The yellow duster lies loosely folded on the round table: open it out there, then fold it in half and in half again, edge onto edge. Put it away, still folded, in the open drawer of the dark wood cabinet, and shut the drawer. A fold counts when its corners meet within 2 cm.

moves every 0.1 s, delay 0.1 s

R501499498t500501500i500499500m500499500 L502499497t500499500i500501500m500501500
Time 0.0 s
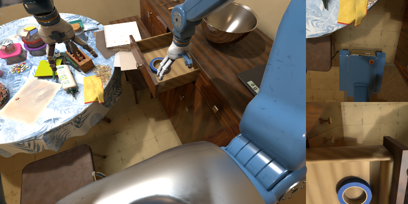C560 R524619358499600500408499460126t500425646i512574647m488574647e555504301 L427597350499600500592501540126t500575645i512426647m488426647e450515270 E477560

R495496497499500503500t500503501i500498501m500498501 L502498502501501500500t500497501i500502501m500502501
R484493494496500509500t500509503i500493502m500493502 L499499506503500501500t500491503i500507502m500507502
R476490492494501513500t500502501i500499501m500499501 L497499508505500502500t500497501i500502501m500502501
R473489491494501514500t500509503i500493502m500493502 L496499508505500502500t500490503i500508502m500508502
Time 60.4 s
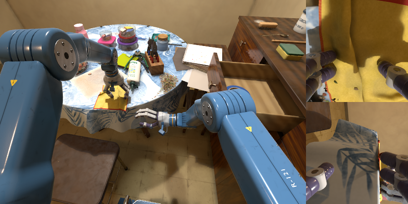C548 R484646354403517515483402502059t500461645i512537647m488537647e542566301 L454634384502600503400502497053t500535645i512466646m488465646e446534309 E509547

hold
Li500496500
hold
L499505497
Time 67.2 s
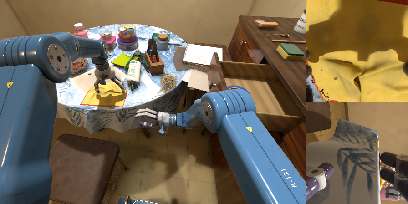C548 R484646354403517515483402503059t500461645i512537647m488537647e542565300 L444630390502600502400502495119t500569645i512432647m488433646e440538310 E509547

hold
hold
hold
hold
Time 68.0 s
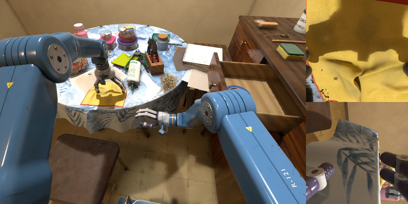C548 R484646354403517515483402503059t500461645i512537647m488537647e542565300 L444630390502600502400502495119t500568645i512432647m488433646e440538310 E509547

L499497500t500488503i500510502m500511502
L499497500t500496500i500505500m500506500
L499497500
L499497500t500496498i500501499m500502499
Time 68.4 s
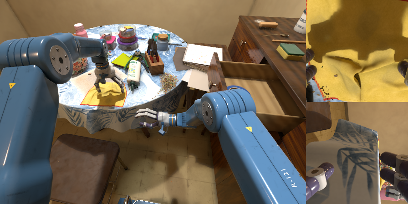C548 R484646354403517515483402503059t500461645i512537647m488537647e542565300 L444629391502600502400502495103t500561647i512440648m488441647e440540311 E509547

L499498499t500500499i500503499m500503500
L499497499t500493500m500505500
L499497499t500498500i500504500m500505500
L499497500t500497500i500505500m500505500
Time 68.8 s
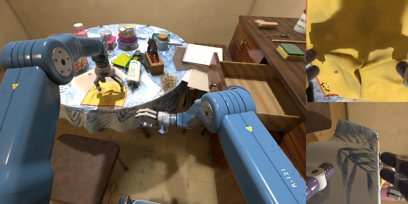C548 R484646354403517515483402503059t500461645i512537647m488537647e542565300 L444629393502600502400502495098t500558646i512443647m488444647e440541312 E509547

L499498500t500498500i500505500m500505500
L499498499t500492500i500505500m500505500
L499498499t500492500i500505500m500505500
L499498499501499500500t500492500i500505500m500505500
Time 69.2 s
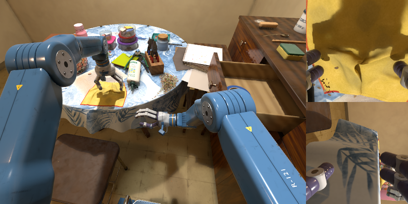C548 R484646354403517515483402503059t500461645i512537647m488537647e542565300 L444628394502600501400502495087t500553646i512448647m488450647e440543312 E509547

L499498500502498500500t500494500i500505500m500505500
L499498501502498500500t500495500i500505500m500505500
L499499502503498500500t500495500i500505500m500505500
L500500502503497500500t500495500i500505500m500505500
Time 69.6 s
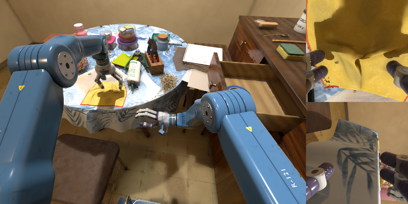C548 R484646354403517515483402503059t500461645i512537647m488537647e542565300 L444628396502600503400502493074t500545646i512453647m488455647e441544313 E509547

L500500502503497499500t500499500i500505500m500505500
L500500501502497499500t500496500i500505500m500505500
L499500501502497500500t500496500i500505500m500505500
L499500501503497500500i500505500m500505500
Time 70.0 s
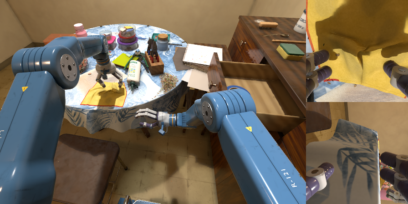C548 R484646354403517515483402503059t500461645i512537647m488537647e542565300 L444628399503600507401503489065t500542646i512459647m488461647e441546314 E509547

L499501500503497500500t500495500i500505500m500505500
L499501499503497500500t500495500i500505500m500505500
L500501499502498500500t500495500i500505500m500505500
L500501500502498499500t500495500i500505500m500505500
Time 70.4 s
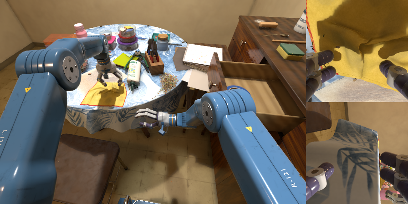C548 R484646354403517515483402503059t500461645i512537647m488537647e542565300 L444629402502599511401504486054t500536646i512464647m488466647e441547314 E509547

L499501500502497499500t500495500i500505500m500505500
L499503498503497500500t500495500i500505500m500505500
L500507496502498500500t500494500i500505500m500505500
L500511496501498500500i500505500
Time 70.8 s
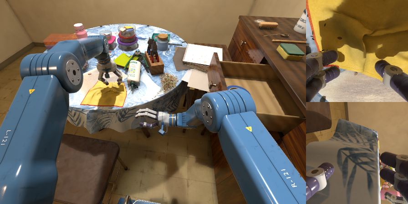C548 R484646354403517515483402503059t500461645i512537647m488537647e543565300 L444630405503599514402505483043t500530646i512470647m488472647e441549315 E509547

L499516494t500495499m500503500
L499517492t500491498i500507499m500507499
L499511491t500499500i500502500m500501500
Lt500502501m500499500
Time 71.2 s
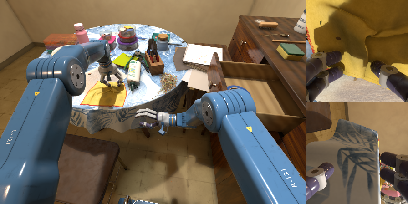C548 R484646354403517515483402503059t500461645i512537647m488537647e542566300 L444634407502599515402505481030t500523644i512475646m488477646e442553316 E509547

Lt500505501
Lt500505501
Lt500505501i500499500
Lt500505502
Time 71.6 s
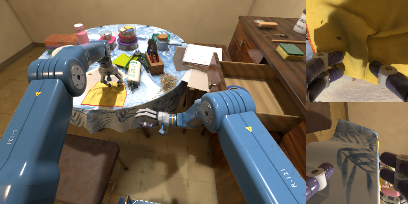C548 R484646354403517515483402502059t500461645i512537647m488537647e542566300 L444634407502599516402505481032t500524644i512476646m488475646e442553316 E509547

Lt500506502i500498500
hold
Lt500506502i500499500
Lt500506502
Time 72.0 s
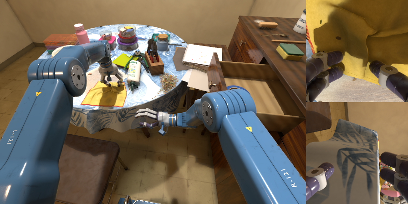C548 R484646354403517515483401502059t500461645i512537647m488537647e542566300 L444634407502599516402505481033t500525645i512474646m488475647e442553316 E509547

Lt500507502
hold
Lt500507502
Lt500508502
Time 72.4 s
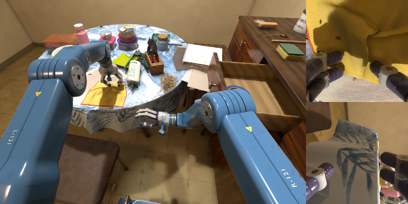C548 R484646354403517515483401502059t500461645i512537647m488537647e542566300 L444634407502599516402505481034t500525645i512474646m488475647e442553316 E509547

hold
hold
hold
Lt500508502
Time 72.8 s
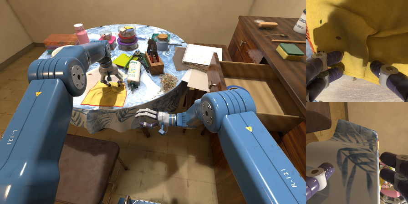C548 R484646354403517515483401502059t500461645i512537647m488537647e542566300 L444634407502599516402505481034t500525645i512474646m488475647e442553316 E509547

Lt500509502
hold
hold
L498507491501501500500t500512502i500498500m500497500
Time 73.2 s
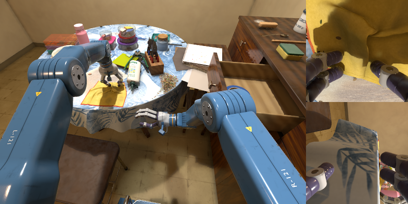C548 R484646354403517515483401502059t500461645i512537647m488537647e542566300 L444634407502599516402505481034t500526645i512474646m488475647e442553316 E509547

L497506492503501500500t500515502i500496500m500495500
L497506492502501500500t500514502i500496500
L497506492t500515501i500495500m500495500
L497506492499501500500i500496500m500496500
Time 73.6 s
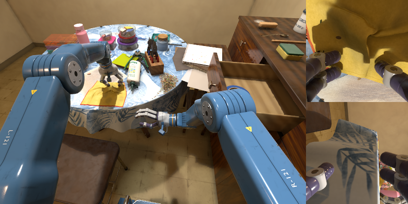C548 R484646354403517515483401502059t500461645i512537647m488537647e542566301 L444634408502598520402505483046t500534646i512471646m488471647e441550316 E509547

Lt500513500i500495500m500495500
L497506492499501499500i500496500
L498506492499501499500t500510500i500495500m500495500
L497506492499501500500
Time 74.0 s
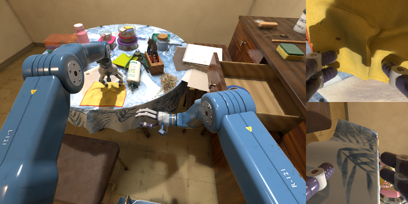C548 R484646354403517515483401502059t500461645i512537647m488537647e542566300 L443634407501598519401504485060t500543646i512466646m488466647e441550315 E509547

L498506492499502500500t500508500i500495500m500495500
L498506492t500506500i500496500
L497506492500501499500t500507499i500495500m500495500
L497505492499501499500t500504499i500496500
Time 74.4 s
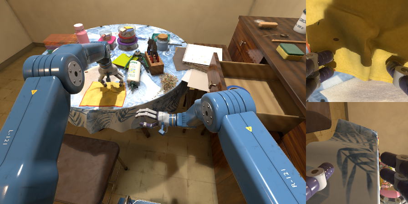C548 R484646354403517515483402502059t500461645i512537647m488537647e542566300 L443634408501598519401503487069t500547646i512461646m488461647e441550315 E509547

L497505492499501499500t500506499i500494500m500495500
Lt500503500i500494500m500496500
L498505492499501500500t500505500i500491500m500495500
L498505492499502500500t500503500i500492500m500496500
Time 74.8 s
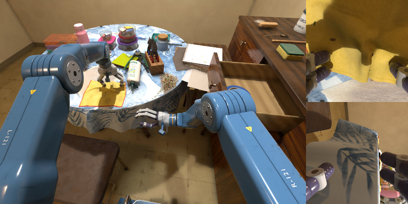C548 R484646354403517515483402502059t500461645i512537647m488537647e542566300 L443634407502598519401504488077t500551645i512456646m488457647e441551315 E509547

L498502492t500502501
L499490492i500495501
L499478492t500499501i500499500
L499480491t500497500i500502500
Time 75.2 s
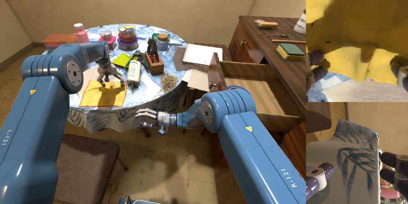C548 R484646354403517515483402503059t500461645i512537647m488537647e543565300 L443631407502598519401504490085t500553645i512449647m488454647e441548314 E509547

Lt500496500i500504500
Lt500496500
hold
hold
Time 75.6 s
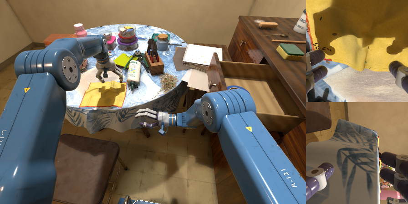C548 R484646354403517515483402503059t500461645i512537647m488537647e542565300 L443628407502598519401504490079t500549646i512452647m488453647e440547314 E509547

hold
L500500491
hold
hold
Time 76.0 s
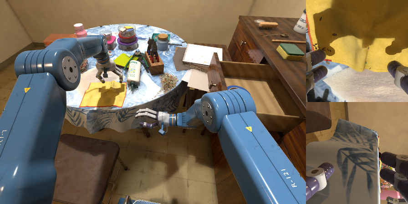C548 R484646354403517515483402503059t500461645i512537647m488537647e542565300 L443627407502598519401504490078t500548646i512453647m488453647e440546314 E509547

hold
hold
hold
hold
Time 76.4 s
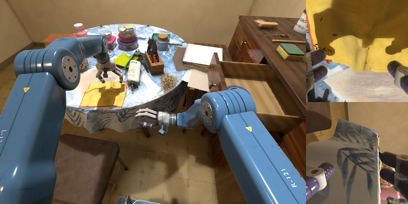C548 R484646354403517515483402503059t500461645i512537647m488537647e542565300 L443627407502598519401504490078t500548646i512453647m488453647e441546314 E509547

hold
hold
hold
hold
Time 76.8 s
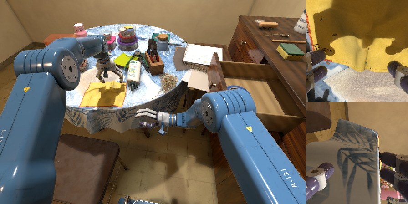C548 R484646354403517515483402503059t500461645i512537647m488537647e542565300 L443628407502598519401504490078t500548646i512453647m488453647e440546314 E509547

hold
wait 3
R500491499492501502500t500501500i500499500m500499500 L501498490499493500500t500497500i500503500m500502500
R500484501485503503500 L502496488499485499500i500504500m500504500
R500480502481504503500t500504500i500497500m500497500 L503494487498482499500i500504500
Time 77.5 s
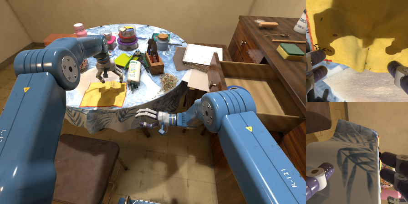C548 R484644354403517515484402510059t500462645i512537647m488537647e542563300 L443627406501598519401504483076t500547646i512454647m488454647e441545313 E509547

R500480501481504504500t500501500i500499500m500499500 L502494487498482498500t500497500i500505500m500505500
R500480502482504504500t500504500i500497500m500497500 L502495487498482498500t500497500i500505500m500504500
R500481502481504504500t500501500i500499500m500499500 L502496487497482499500t500496500i500505500m500505500
R501482503481503504500t500504500i500497500m500497500 L503495488497482499500t500495500i500504500m500504500
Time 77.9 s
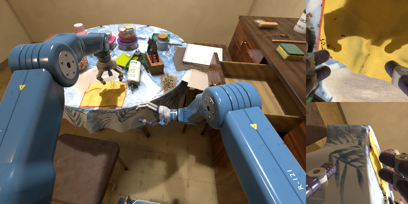C548 R484637356403516516491408537054t500464645i512535647m488535647e541557299 L444625403499599516409506458068t500544646i512459647m488459647e442542312 E509547

R501482504481503504500t500501500i500499500m500499500 L503494488498482498500t500495500i500505500m500505500
R501483505482504504500i500499500m500499500 L502495487498482498500t500495500m500504500
R500484506482504504500t500501500 L502495488498482499500t500495500i500505500m500505500
R500486506482504504500t500501500i500499500m500499500 L502494489498482499500t500495500i500504500m500504500
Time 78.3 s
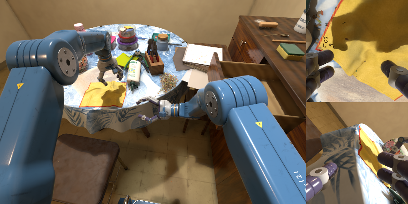C548 R485630359403516517498421561051t500466645i512534647m488534647e541554298 L446622400498599512424506436057t500538646i512464647m488464647e443540311 E509547

R501487507481504504500 L502494489498482498500
R501488507481503504500t500504499i500497499m500497499 L502494489498482498500t500487497i500510498m500510498
R500489507481502504500t500501500i500499500m500499500 L502493489497482498500t500495500i500505500m500505500
R500490507481503504500t500504500i500497500m500497500 L503493489498482498500t500496500i500505500m500505500
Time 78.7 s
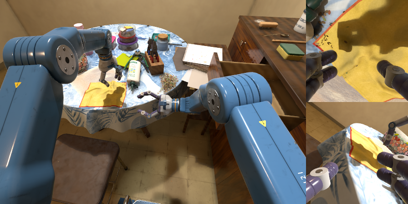C548 R485625363403515518506441581047t500468645i512532646m488532646e542552298 L447620397497600509443505418042t500530645i512470646m488470646e444538310 E509547

R501490508481503504500t500499500i500500501m500500501 L503494489498482499500t500497500i500503500m500503500
R501490508481503504500t500503500i500497500m500497500 L502494489498482499500t500497500i500503500m500503500
R501492508481503504500t500501500i500499500m500499500 L502494489498482498500t500494499i500504499m500504499
R501492509482503504500t500500501i500498500m500498500 L502494490498482498500t500497501i500504501m500503501
